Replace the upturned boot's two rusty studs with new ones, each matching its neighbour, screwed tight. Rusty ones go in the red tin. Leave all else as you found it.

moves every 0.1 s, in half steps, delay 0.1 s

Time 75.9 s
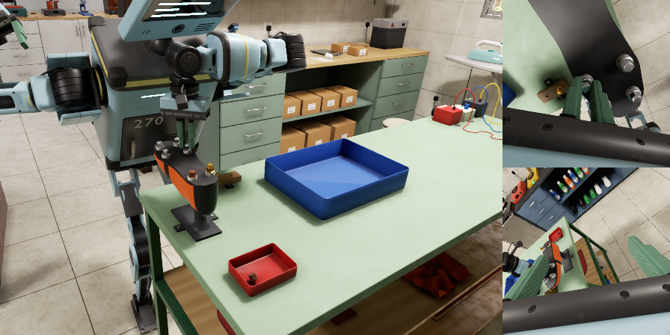C526 R361542463552551431415540465110e294581495 L463595469500600500403500523013e526544513

L500502503502536499500
L500502503502534499500e494492500
L500502503500536500500
L500502503500536500500
L500502503502534499500
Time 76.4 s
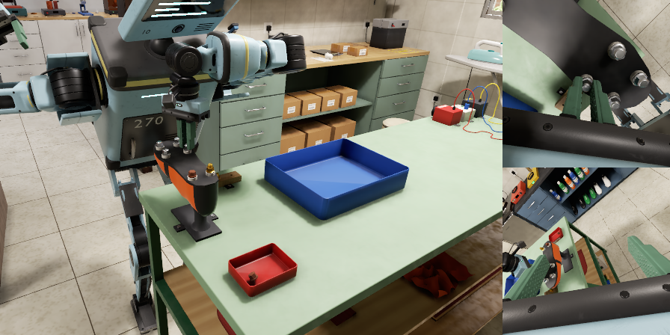C526 R361542463552551431415540465110e294581495 L463595469500600500417500556013e526544513

L500502503502536499500
L500502503502558499500
L500502503502588499500e499516493
L500502503503606500500
L500502503501612502500
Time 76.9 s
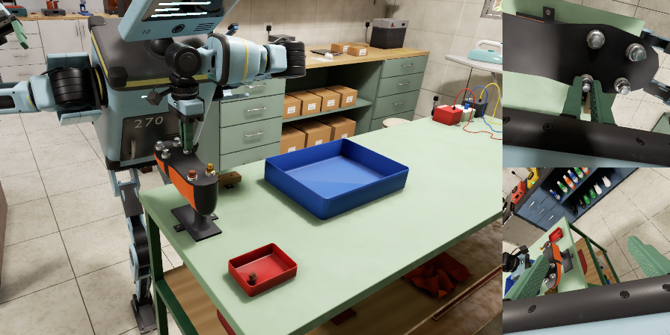C526 R361542463552551431415540465110e294581496 L463595469500600500465500594013e527548511

L500502503500614500500
L500502503500612500500e500518494
L500502503502612499500
L498502501502610499500
L498502501502612499500
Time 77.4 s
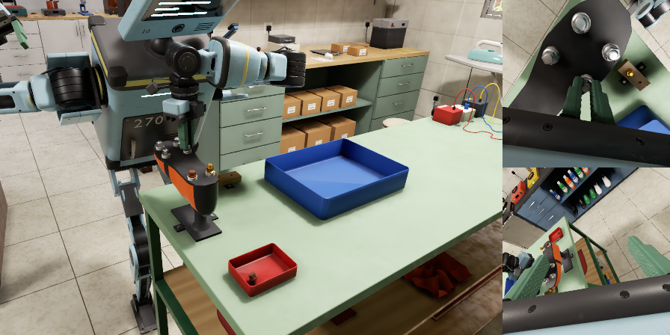C526 R361542463552551431415540465110e294581496 L463595470501600500564500577013e527554509

L498502501501612502500
L498502501501612502500
L498502501500612500500e500514497
L497502500500604500500e500488503
L497502500500592500510e502482506
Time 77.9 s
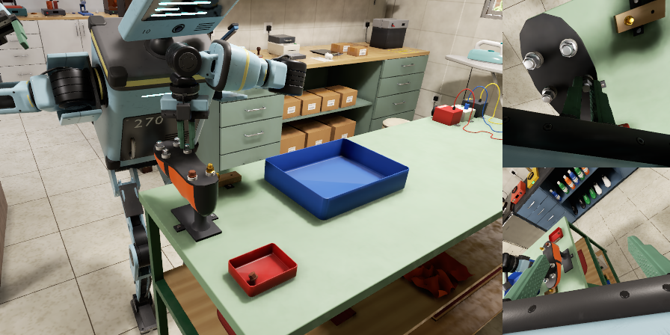C526 R361542463552551431415540465110e294581496 L463596470500600500599500484013e527557509

L497502500500558500500
L497502500500524500500
L500500500500506500500
L500500500500500500500
L500500500500474500500
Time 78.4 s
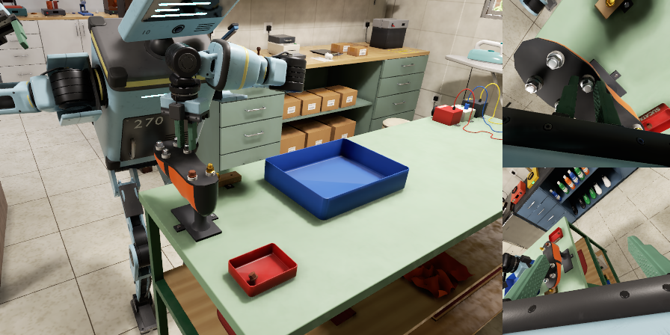C526 R361542463552550431415540465110e294581495 L463596470500600499592500461023e527556509

L500500500500440500500
L500500500500412500500
L500500500500396500500
L502498499500390500500e501476507
L502498499500388500500
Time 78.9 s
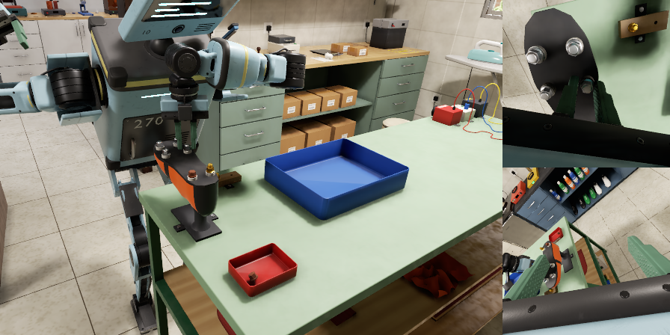C526 R361542463552551431415540465110e294581495 L463596470501600500593500536023e527552510

L501500502500388500500
L500500500500388500500
L500500500500388500500e499476508
L500500500500388500500
L500500500500388500500
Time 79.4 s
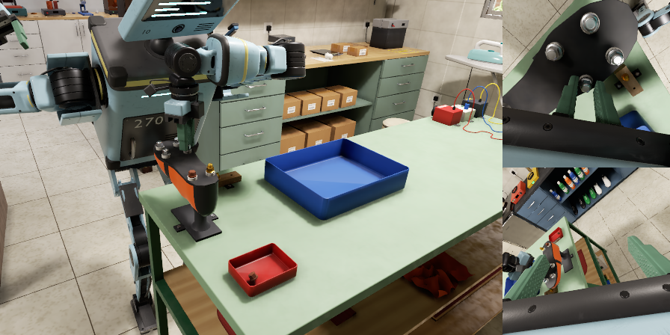C526 R361542463552550431415540465110e294581495 L463596470501600501515499599023e526546512

L500498500498388501500e498474510
L502498499500388500500
L500500500500390500500
L500500500500410500500e495474510
L500500500500440500500
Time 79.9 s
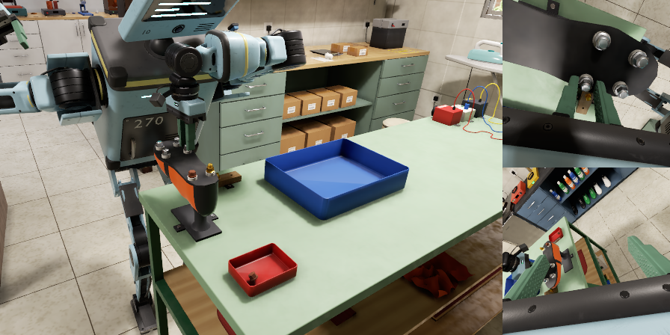C526 R361542463552550431415540465110e294581495 L463596470500600501426499567023e525540514

L500500500500458500500
L500500500500462500500
L500500500500464500500
L500500500500464500500
L500500500500464500500
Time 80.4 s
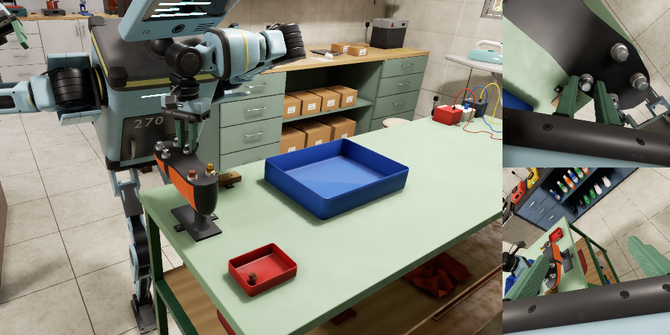C526 R361542463552550431415540465110e294581495 L463596470499600501405499532023e524537515

L500500500500464500500
L500500500499464498500
L500500500499464498500
L500500500500464500500
L500500500500462500500
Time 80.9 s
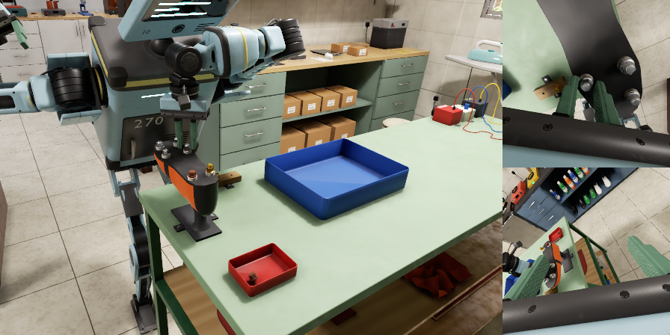C526 R361542463552550431415540465110e294581495 L463596470500600500400500498023e524534516

L502500499500440500500e492478509
L500500500500412500500
L500498500500396500500
L500498500498388501500
L502500499498388501500e479460518
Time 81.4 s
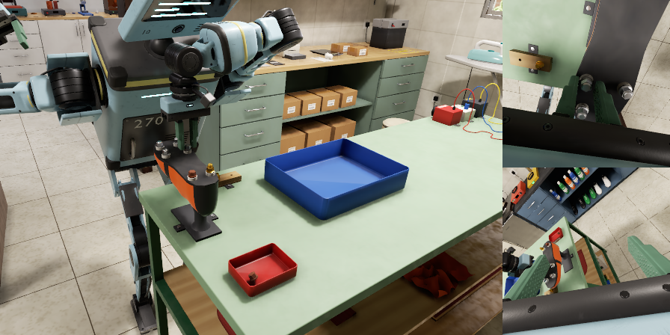C526 R361542463552550431415540465110e294581495 L463595470500600500430500428023e520527519

L502500499500390500500
L500498500500396500500e490486506
L498500501500408500500e512518492
L500502500500440500500e517524489
L502500499500474500500
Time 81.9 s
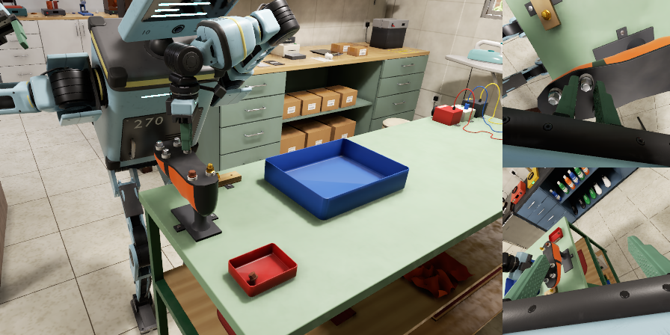C526 R361542463552551431415540465110e294581495 L463596470500600500507500400023e519525519

hold
L500500500500500500477
hold
hold
hold
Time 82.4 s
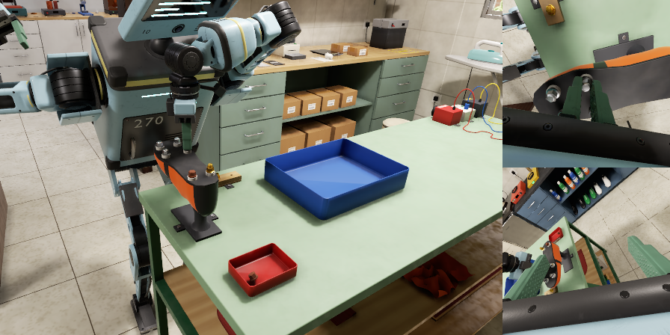C526 R361542463552550431415540465110e294581496 L463595470500600500510500401013e519526519

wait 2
L500500500500528500500
L500500500500558500500e520540483
L500500500500584500500
L500500500500602500500
L498500501500610500500
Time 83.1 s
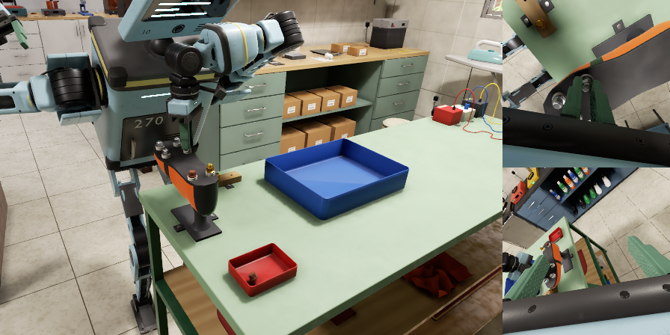C526 R361542463552550431415540465110e294581495 L463595470500600499453500412013e523534516

L498502501500610500500
L498502501501612502500
L498502501503606500500
L498502501500580500500
L498502501500552500500
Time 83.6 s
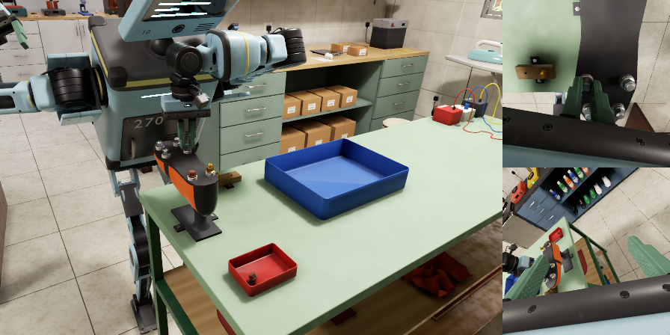C526 R361542463552551431415540465110e294581495 L463595469500600500402500481013e526542513

L498502501500540500500
L498502501500538500500
L498502501500538500500
L498502501500536500500e500500500
L498502501500536500500e497490503
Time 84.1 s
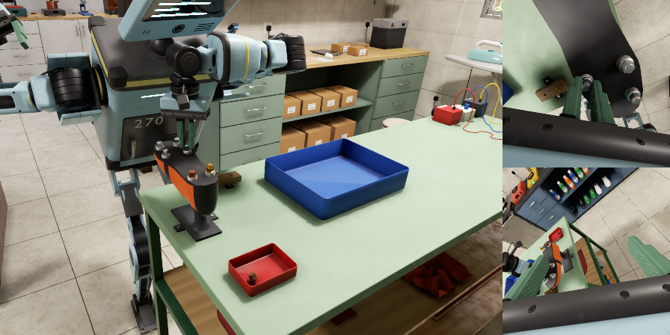C526 R361542463552551431415540465110e294581495 L463595469500600500403500522013e526544513

L498502501500534500500
L500502503500536500500
L500502503500536500500
L498502501502534499500
L498502501502534499500
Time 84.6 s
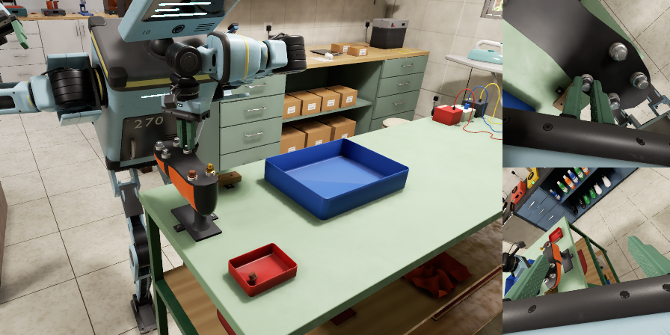C526 R361542463552551431415540465110e294581495 L463595469500600500413500550013e526545512

L498502501501536502500
L498502501501536502500
L500502503500536500500
L500502503500536500500
L498502501503536500500
